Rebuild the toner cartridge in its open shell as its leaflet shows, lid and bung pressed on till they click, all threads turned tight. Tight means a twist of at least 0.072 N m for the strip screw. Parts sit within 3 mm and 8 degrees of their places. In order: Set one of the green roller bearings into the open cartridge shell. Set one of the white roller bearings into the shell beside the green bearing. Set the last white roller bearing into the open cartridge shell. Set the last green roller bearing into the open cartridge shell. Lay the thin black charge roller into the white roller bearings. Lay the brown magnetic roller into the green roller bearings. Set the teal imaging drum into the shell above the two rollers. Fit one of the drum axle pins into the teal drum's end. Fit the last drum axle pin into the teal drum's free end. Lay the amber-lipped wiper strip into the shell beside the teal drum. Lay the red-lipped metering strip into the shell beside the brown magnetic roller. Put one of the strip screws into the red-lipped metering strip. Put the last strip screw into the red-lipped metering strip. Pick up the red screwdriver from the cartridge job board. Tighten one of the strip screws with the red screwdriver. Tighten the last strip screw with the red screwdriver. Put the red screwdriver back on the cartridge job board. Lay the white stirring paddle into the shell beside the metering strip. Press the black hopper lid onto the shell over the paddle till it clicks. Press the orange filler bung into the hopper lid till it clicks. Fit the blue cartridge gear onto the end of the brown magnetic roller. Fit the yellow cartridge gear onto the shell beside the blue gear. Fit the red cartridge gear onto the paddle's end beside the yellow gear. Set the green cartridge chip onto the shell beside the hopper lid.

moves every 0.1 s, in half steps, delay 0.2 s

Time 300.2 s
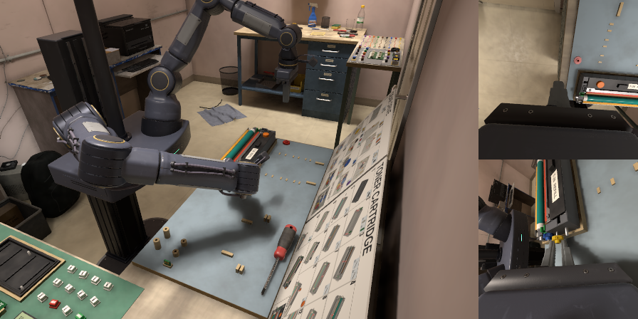C533 R492647452480557580567567469011e434586384 L543619532500600500459500409000e476534563

hold
R499500503
R501500506
R503500512
R504500514
R503500512
R501500508
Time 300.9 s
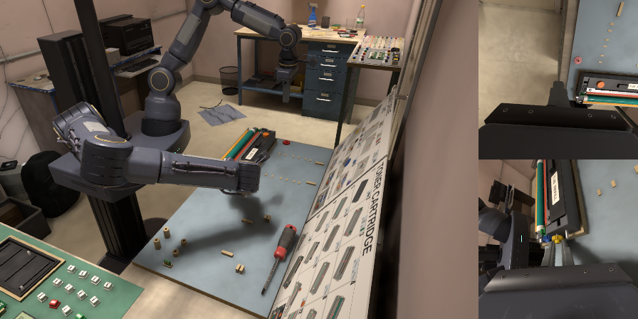C533 R493647454480557580568567469011e435586385 L543619531500600500459500409000e476534563

hold
hold
R499500503500500500510
R498498501500500500505
hold
hold
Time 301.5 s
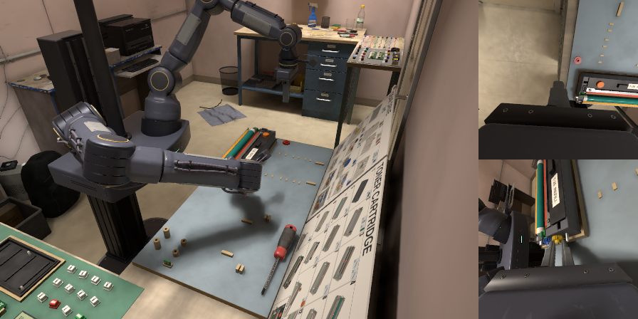C533 R493647454479557580568567470011e435586385 L543619531500600500459500409000e476534563

hold
hold
hold
hold
hold
